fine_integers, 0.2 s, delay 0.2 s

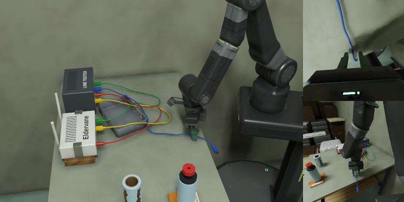R 347 206 29, -14 1 -99, -11 -99 1, 32. Base. Camera 345 1195 939, 14 -78 -61, -98 -18 0
34684,20568,2892,-31276,1726,2270,3183,0,0,0

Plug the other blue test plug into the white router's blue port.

34643,20488,2361,-31198,1620,2180,0,-2,-1,0
